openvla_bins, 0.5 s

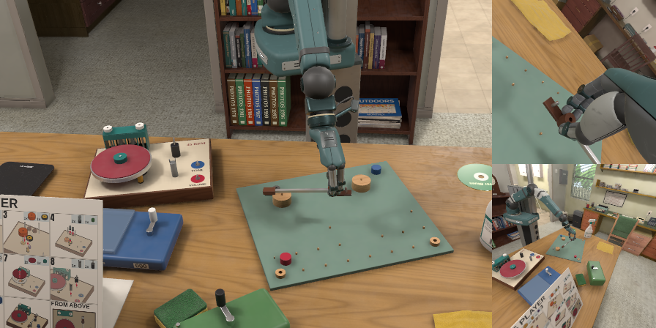R 199 51 1302, 7 82 57, 8 57 -82, 11, tips 14 34 125, 24 59 126, 7 61 126. Base. Camera 924, -6 -82 -57

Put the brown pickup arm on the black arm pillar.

127 128 128 128 128 129 0 128 129 128 128 127 128 128 127 128 39 140 71
